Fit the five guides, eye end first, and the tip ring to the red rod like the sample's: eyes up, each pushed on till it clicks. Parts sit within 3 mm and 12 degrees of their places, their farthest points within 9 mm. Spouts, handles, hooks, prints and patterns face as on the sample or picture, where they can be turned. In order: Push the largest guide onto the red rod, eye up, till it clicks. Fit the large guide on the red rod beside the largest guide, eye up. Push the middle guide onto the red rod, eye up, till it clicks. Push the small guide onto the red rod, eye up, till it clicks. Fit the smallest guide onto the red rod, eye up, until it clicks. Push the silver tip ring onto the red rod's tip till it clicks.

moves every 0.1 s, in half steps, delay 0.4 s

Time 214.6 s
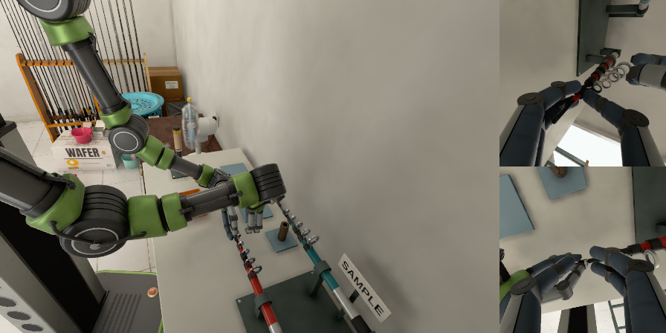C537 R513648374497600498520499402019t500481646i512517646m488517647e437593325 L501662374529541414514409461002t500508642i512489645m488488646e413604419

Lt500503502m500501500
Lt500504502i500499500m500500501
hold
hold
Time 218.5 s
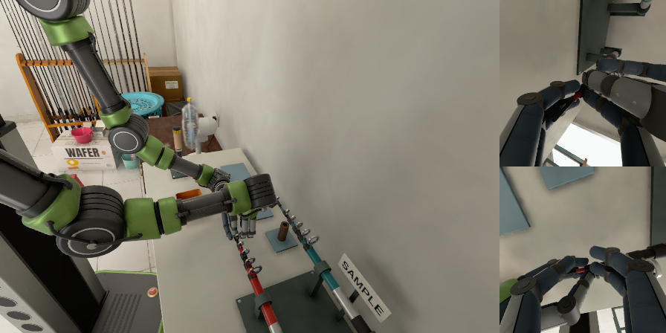C537 R509657375497600498520499402018t500481646i512517646m488516646e434594325 L501662374528541413514409461003t500509643i512488646m488489646e413604419

Rm500504501 Lt500501501i500504499m500503500
R496500495m500504501 L501502489m500503499
R497498496 L502502488t500502501i500503499m500501500
L505504482t500503502
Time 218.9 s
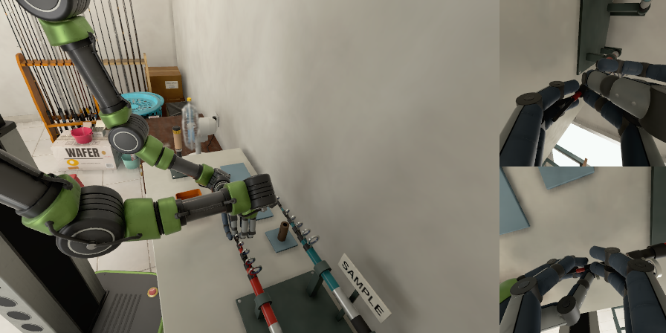C537 R508657375497600498520499402019t500481646i512517646m488517646e434594325 L501662374528541413514409461004t500509643i512487646m488488646e413604419

R499498497 L505506478t500504502i500502499m500498500
L506506476t500505502
Rm500502501 L507508474i500502499m500498500
R498500495502500501500 Lt500505503i500503499m500500501
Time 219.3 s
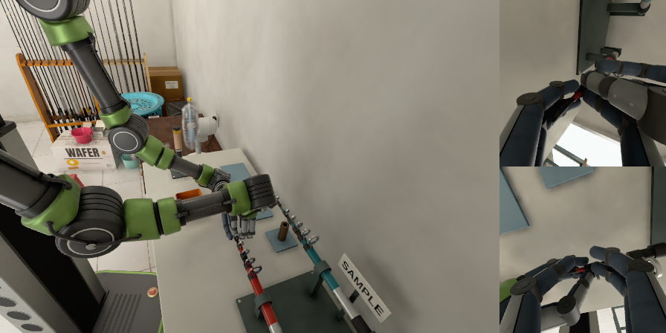C537 R508657375497600498520499402019t500481646i512517646m488518647e434594325 L501662373528541413514409461003t500508643i512487647m488491646e413604419

Lt500502502i500506498m500503499
Rm500500501 Lt500498501i500510497m500506498
Rm500500501 Lt500495499i500513495m500509496
Rm500500499 Lt500496500
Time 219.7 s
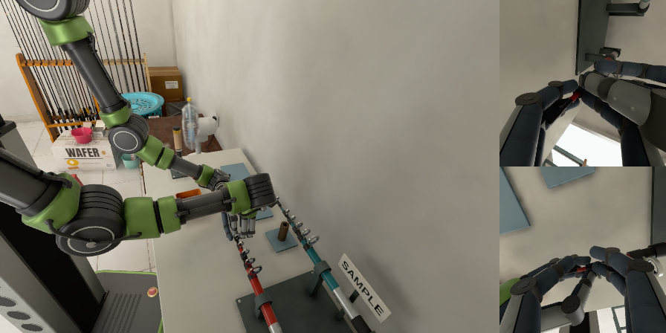C537 R508657375497600498520499402020t500481646i512517646m488519647e434594325 L501662373528541413514409462003t500507641i512485647m488489646e414604419

Rm500500499 Lt500498501i500511496m500503499
R501500498 L501508485t500500502i500510497
R504498500 L500508487t500501502m500500501
R510496503 L500508491i500509497
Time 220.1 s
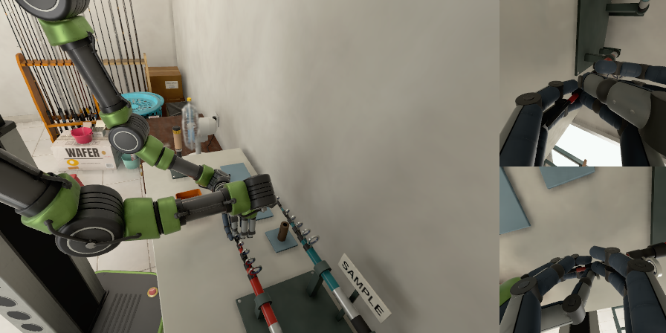C537 R508657375497600498520499402019t500481646i512517646m488518648e434594324 L501662372528541413514409462000t500504639i512486647m488495644e414604419

R515492506 L498506495t500502503m500499500
R518484505 L496506498t500502503i500507497
R518472500m500499500 L495504502t500503503i500506498m500498500
R515464497 L494502503t500503503i500505498m500497501
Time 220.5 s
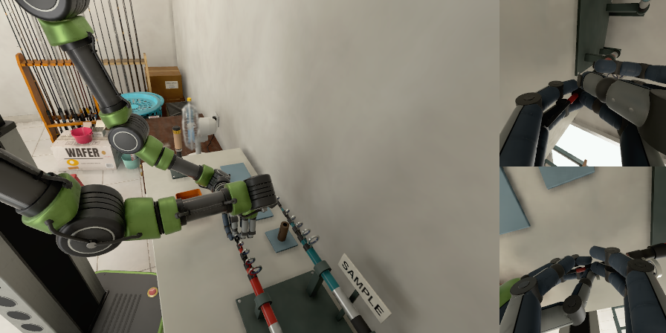C537 R509657375497600498520499402019t500481646i512517646m488518646e435594325 L501662372528541413514409461000t500504639i512486647m488495644e414604419

R512464495 L494502503t500504503i500504499
R507472495 L494500503i500502499m500497501
Lt500503501m500497501
Lt500503501i500501500
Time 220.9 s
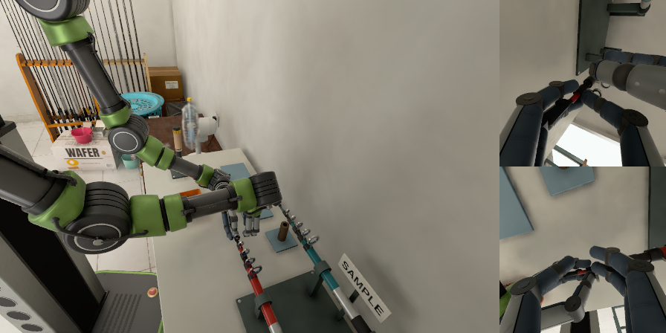C537 R512655376497600499520499402019t500481646i512517646m488518646e437592326 L501662373528541413515409461000t500506641i512486647m488494644e414604419

Lm500498501
Lt500502501
Lt500501501
hold
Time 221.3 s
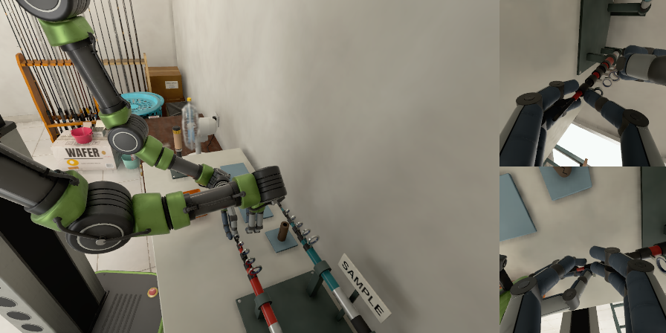C537 R513651375497600499520499402019t500481646i512517646m488517646e438592326 L501662374528542413515409461004t500510643i512486647m488491645e413605419

Lt500501501
R497500501
hold
hold
Li500502499
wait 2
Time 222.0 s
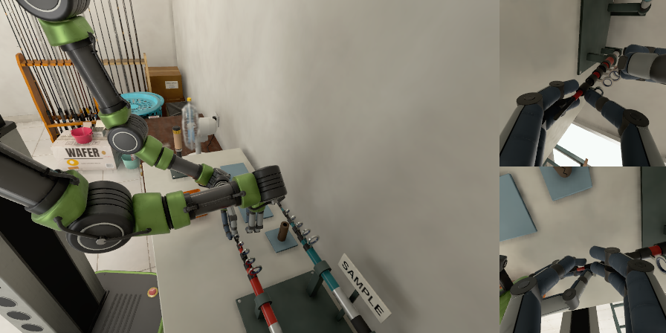C537 R513651375497600499520499402019t500481646i512517646m488517646e438592326 L501662374528542414514409461006t500511644i512486647m488489646e413605419

R498490495 L499498497i500501500
R500482491 Lt500499500i500499500
R502468488501500498500 Lt500502500i500498500m500498500
R502460483503498495500 L498498499t500503500i500497500m500497500
R498460483509494487500 L495500504t500505500i500497500m500496500
R492468485517492477500 L493500510
R488478489523488469500 L490498515502500496500
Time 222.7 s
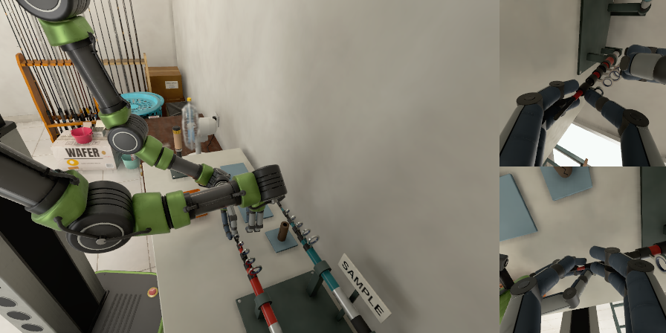C537 R513650375497600499520499402019t500481646i512517646m488517646e438592326 L501662374528542414514409461006t500511644i512486647m488489646e413605419

R483484493528486465500 L487498520503500490500t500502501m500498500
R482488495530486461500 L484498526508500481500t500502501
R482490495530486460500 L483500527513500471500i500501500
R484492496530486460500 L482498529515500463500
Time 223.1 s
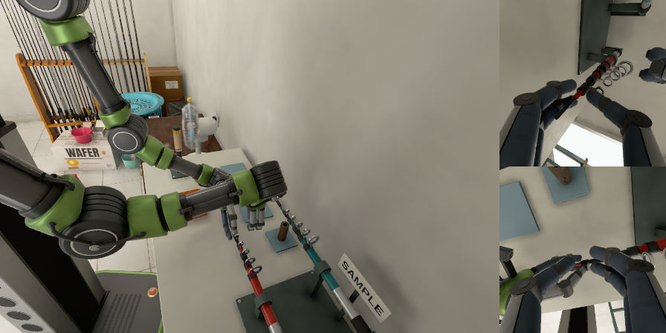C537 R514644373502600503522502403019t500481646i512517646m488517646e435594323 L500663374528542414514409461012t500514644i512483647m488486646e413605420

R484492496530484460500 L483498527518500457500
R485492494530484460500 L481500526519500456500t500501500
R485492494530484460500 L484500526520500454500
R485494494530486460500 L482498525519500451500
